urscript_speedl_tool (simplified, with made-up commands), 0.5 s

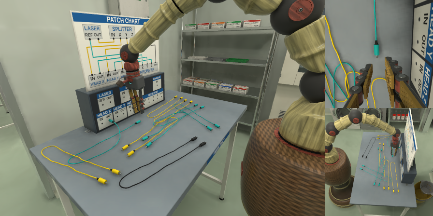R -126 343 774, 7 99 8, -77 0 64, 25. Base. Camera 418, -1 40 92, 100 2 0

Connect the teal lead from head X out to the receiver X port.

speedl(in_tool([0.079, -0.009, 0.070, 0.01, -0.03, 0.00]), a=5)
rq_move(207)
set_base([0.000, 0.000, 0.000])
